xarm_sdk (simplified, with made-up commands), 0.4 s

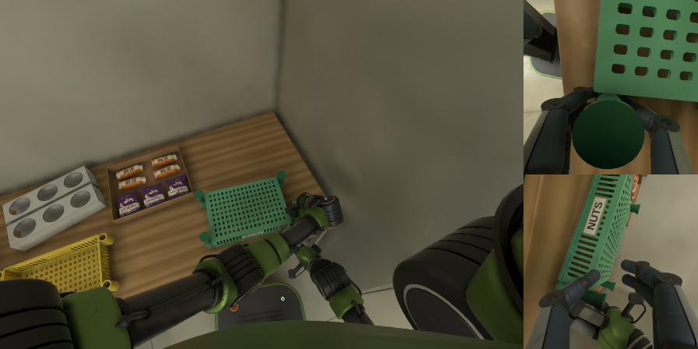R 321 -121 113, 82 49 -29, 8 41 91, 29, tips 0 -24 146, 12 23 147, -12 23 147. L 395 -179 34, -4 28 -96, 99 12 0, 21, tips 0 18 144, 12 -21 146, -12 -20 146. Base. Camera 98 -12 921, 50 -7 -86, -14 -99 0
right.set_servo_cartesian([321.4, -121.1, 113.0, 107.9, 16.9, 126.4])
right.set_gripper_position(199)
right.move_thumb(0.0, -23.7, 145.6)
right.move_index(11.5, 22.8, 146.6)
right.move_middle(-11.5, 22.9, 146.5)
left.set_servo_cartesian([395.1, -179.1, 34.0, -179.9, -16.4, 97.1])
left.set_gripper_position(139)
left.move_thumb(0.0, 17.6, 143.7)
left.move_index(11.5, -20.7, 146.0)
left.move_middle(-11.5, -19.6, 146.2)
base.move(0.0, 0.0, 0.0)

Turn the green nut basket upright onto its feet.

right.set_servo_cartesian([321.3, -121.1, 113.0, 107.8, 16.9, 126.4])
right.set_gripper_position(203)
right.move_thumb(0.0, -24.0, 146.0)
right.move_index(11.5, 23.4, 146.9)
right.move_middle(-11.5, 23.4, 146.9)
left.set_servo_cartesian([395.6, -173.4, 109.7, -180.1, -3.6, 97.2])
left.set_gripper_position(41)
left.move_thumb(0.0, -17.3, 122.3)
left.move_index(11.5, 11.3, 131.0)
left.move_middle(-11.5, 11.1, 131.6)
base.move(0.0, -0.1, 0.0)
